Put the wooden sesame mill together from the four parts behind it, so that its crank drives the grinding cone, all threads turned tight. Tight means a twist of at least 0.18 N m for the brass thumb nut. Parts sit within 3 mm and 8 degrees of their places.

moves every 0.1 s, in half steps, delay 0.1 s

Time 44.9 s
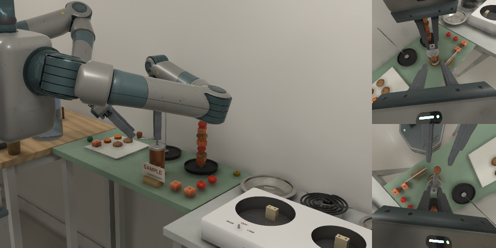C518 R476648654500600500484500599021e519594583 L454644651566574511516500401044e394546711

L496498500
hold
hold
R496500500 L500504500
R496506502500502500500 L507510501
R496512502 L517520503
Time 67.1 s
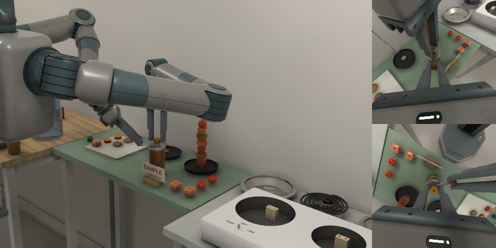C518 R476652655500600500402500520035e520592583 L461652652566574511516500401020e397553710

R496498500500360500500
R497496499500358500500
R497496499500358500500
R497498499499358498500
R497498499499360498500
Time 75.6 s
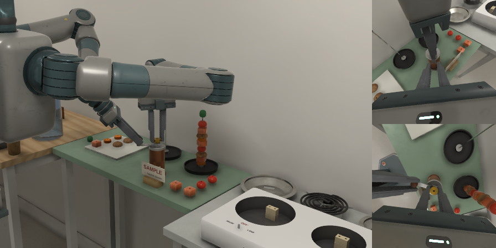C518 R476652655501600500598499519025e522581584 L461652652566574511516500401020e397553710

R497498499500638500500
R497498499500640500500
R496498500502642499500
R496498500502642499500
R496498500502640499500
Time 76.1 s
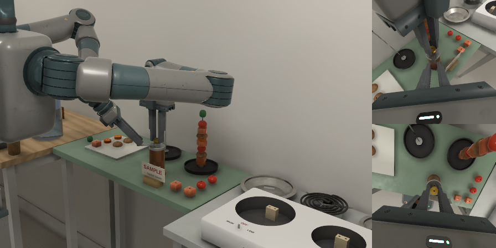C518 R476652655501600500567500426025e521583584 L461652652566574511516500401020e397553710

R496498500501640502500
R496498500501640502500
R496498500501642502500e496514502
R496498500500642500500
R496498500500642500500
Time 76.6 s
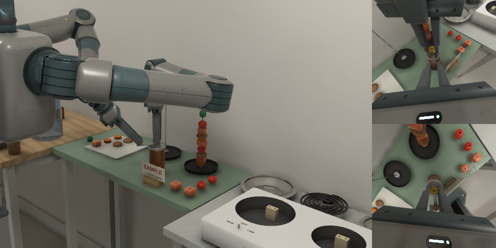C518 R476652655501600500470500405025e521586584 L461652652566574511517500401020e397553710

R496498500502640499500
R496498500502640499500
R496498500502642499500
R496498502502642499500e499514498
R496498502503642501500
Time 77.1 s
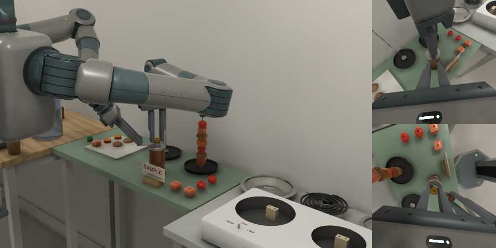C518 R476652655501600499403500478025e520590583 L461652652566574512517500401020e397553710

R496498502502640499500
R498498501502640499500
R497498499500642500500
R497498499500642500500
R497498499502642499500
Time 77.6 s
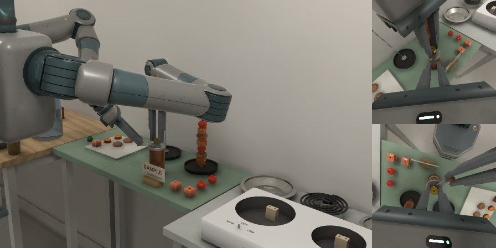C518 R476652655500600500431500573025e519594583 L461652652566574511517500401020e397553710

R498498501502640499500e496516500
R498498501502640499500
R498498501500642500500
R497498499500642500500
R497498499500634500500
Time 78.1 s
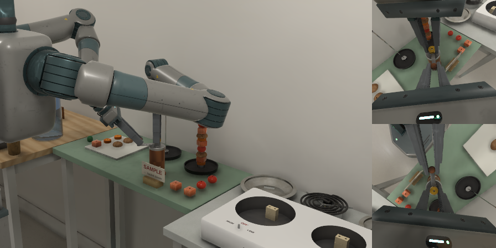C518 R476652655500600500528500596025e518599583 L461652652566574511517500401020e397553710

R497498499500594500500
R497498499500550500500
hold
hold
hold
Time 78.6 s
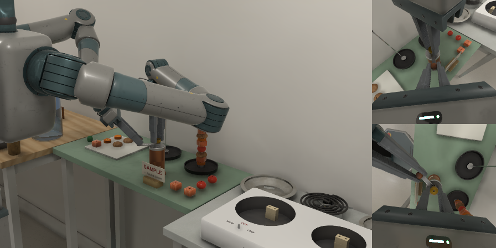C518 R476652655500600500565500576025e518601583 L461652652566574511516500401020e397553710

hold
R497498499499456498510
R497498499499412498509
R496498502500378500500
R496498502500368500500
R497498499500366500500e507474501
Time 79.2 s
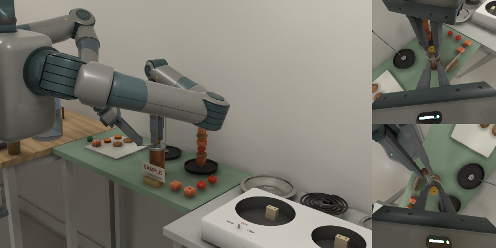C518 R476652655500600500521500598034e518598583 L461652652566574511516500401020e397553710

R497498499500364500500
R497496499500364500500
R496498500500364500500
R497498499500364500500
R497498499500364500500
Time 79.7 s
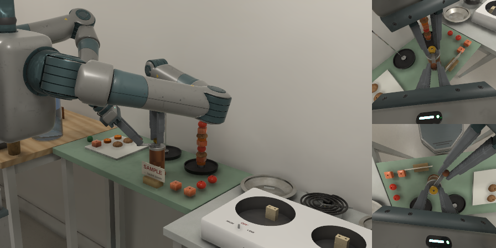C518 R476652655500600500429500570034e519594583 L461652652566574511516500401020e397553710

R497496499500364500500
R497496499500366500500
R496498500500366500500e504480503
R496498500500364500500
R496498500500364500500
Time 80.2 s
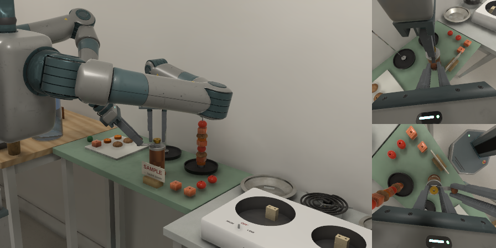C518 R476652655500600500402500478034e520590583 L461652652566574511516500401020e397553710

R497498499499372498500
R497498499500408500500
R498498501500458500465
R497498499500524500500
R497498499500576500500
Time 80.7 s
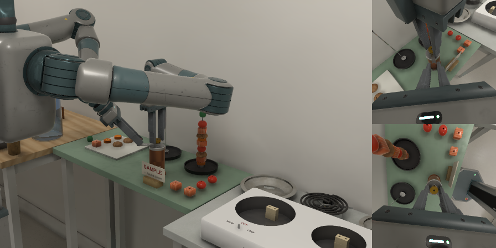C518 R476652655500600500438500422026e521588583 L461652652566574511516500401020e397553710

R497498499500608500500
R497498499500620500500e496512504
R497498499500622500500
R497498499500622500500
R496498500500622500500
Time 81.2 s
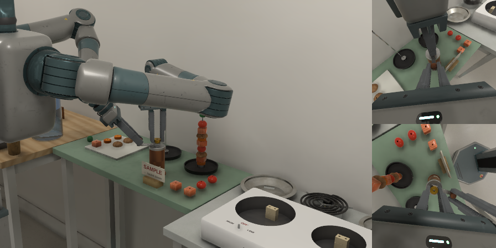C518 R476652655500600500401500489025e520591583 L461652652566574511516500401020e397553710

R496498500500622500500
R496498500500622500500
R496498500500622500500
R496498500500622500500e499510498
R496498500502622499500
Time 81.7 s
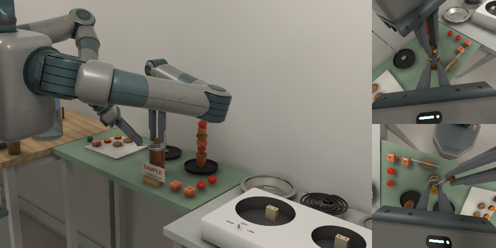C518 R476652655500600500429500571025e519595583 L461652652566574511517500401020e397553711

R497498499502622499500
R497498499500616500500
R497498499500584500500
hold
hold
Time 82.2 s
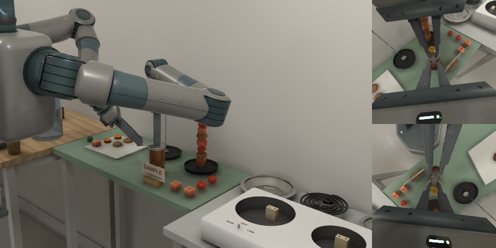C518 R476652655500600500499500600026e519597583 L461652652566574511516500401020e397553711

hold
hold
R496498500500524500500
R496498500500544500500
R496498502500544500500
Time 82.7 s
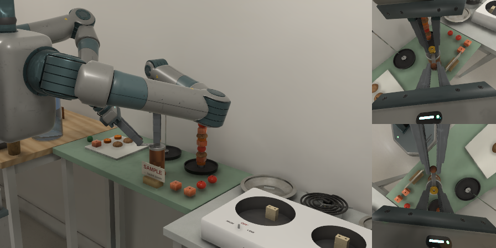C518 R476652655500600500509500600026e518598583 L461652652566574511516500401020e397553711

hold
hold
hold
hold
R496498502502528499500
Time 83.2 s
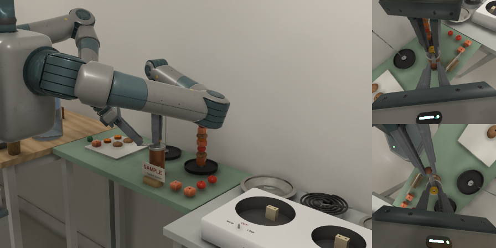C518 R476652655500600499524501597026e518598583 L461652652566574511517500401020e397553710

R496498502502550499500
R496498502502548499500
hold
hold
hold
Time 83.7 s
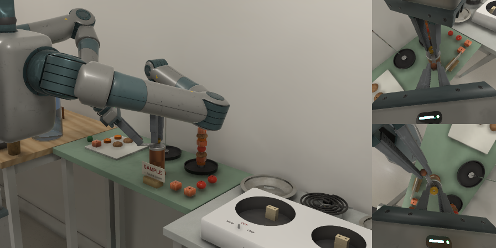C518 R476652655500600500546500589025e518600583 L461652652566574511517500401020e397553710

hold
R497498499500508500500
R497498499500516500500
R497498499500518500500
R498498501500516500500
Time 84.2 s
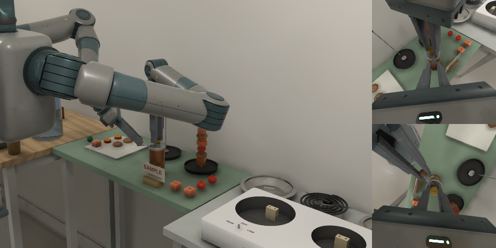C518 R476652655500600500551500586026e518600583 L461652652566574511516500401020e397553710

R498498501500512500500
hold
hold
hold
R498498501502502499518
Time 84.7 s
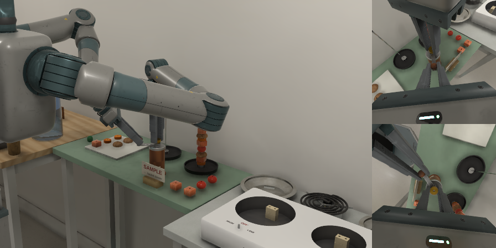C518 R476652655500600500555500583025e518600583 L461652652566574511516500401020e397553710

hold
hold
R497498499500500500500
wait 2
R496482500 L497498499500500500525
R496464500e506474508
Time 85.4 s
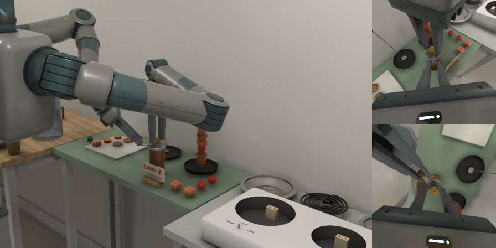C518 R476652655500600500556500583043e518600583 L461652652566574511517500401020e397553710

R496432500e514436511
R496410497e518406513 L496496500
R497394499e519392511 L481482498
R496398497e512396512 L465464497
R496418500e511414504 L447438502
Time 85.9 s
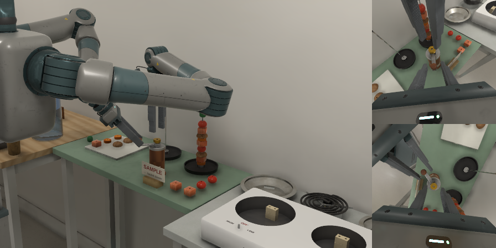C518 R476636655500600500555500583043e521582585 L460651652566574511517500401045e396551711

R496444500e504438504 L438420511
R496470500e503466501 L445424516
L460442518
R497496499 L479468512
hold
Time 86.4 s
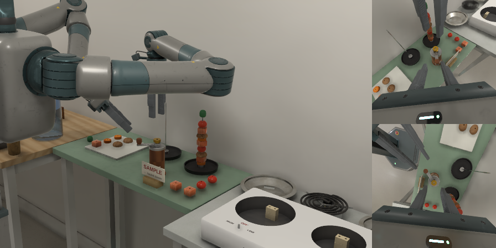C518 R475627655500600500556500583043e522574585 L450637654566574511517500401045e387539714

hold
hold
hold
hold
hold
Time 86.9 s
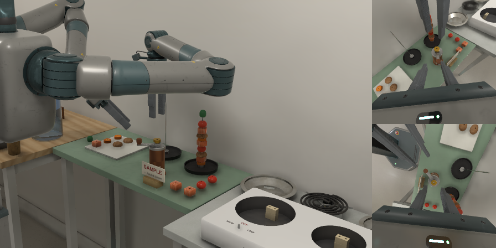C518 R476627655500600500556500583043e522574585 L450637655566574511517500401045e387538714

hold
hold
hold
hold
hold
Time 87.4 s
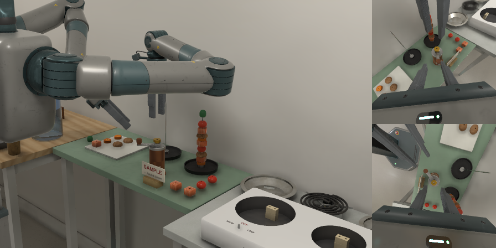C518 R476627655500600500556500583043e522574585 L450637655566574511517500401045e387538714

done
